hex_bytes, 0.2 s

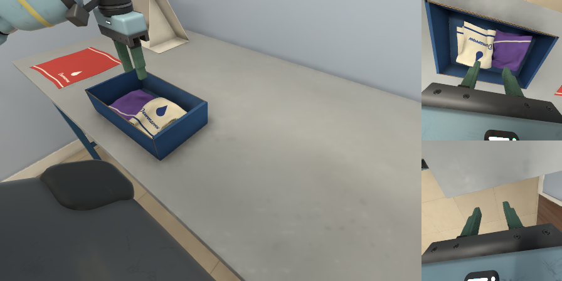R 419 222 -30, 0 100 1, 65 -1 76, 46. L -184 226 443, 0 100 0, -77 0 64, 46. Base. Head 40 47. Camera 373, 0 73 68, 100 0 0

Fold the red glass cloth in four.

80080080080080080095B80C73B8018008008009468018C2800800800
